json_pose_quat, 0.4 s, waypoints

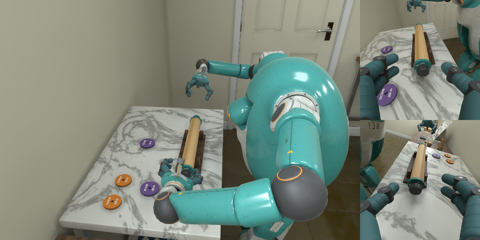R 329 -272 143, 1 95 -30, 95 8 31, 69, tips 0 -43 145, 12 43 146, -12 43 146. L 338 262 142, -1 -96 -29, -98 7 -20, 70, tips 0 44 145, 12 -43 147, -12 -43 147. Base. Camera 235 934 721, 13 -85 -51, -99 -14 -3
{"right": {"position": [0.329, -0.272, 0.143], "rotation": [0.342, -0.475, -0.651, -0.484], "gripper": 0.069, "thumb": [0.000, -0.043, 0.145], "index": [0.012, 0.043, 0.146], "middle": [-0.012, 0.043, 0.146]}, "left": {"position": [0.338, 0.262, 0.142], "rotation": [0.376, 0.502, -0.628, 0.460], "gripper": 0.070, "thumb": [0.000, 0.044, 0.145], "index": [0.012, -0.043, 0.147], "middle": [-0.012, -0.043, 0.147]}, "base": [0.000, 0.000, 0.000]}

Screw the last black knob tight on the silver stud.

{"done": true}
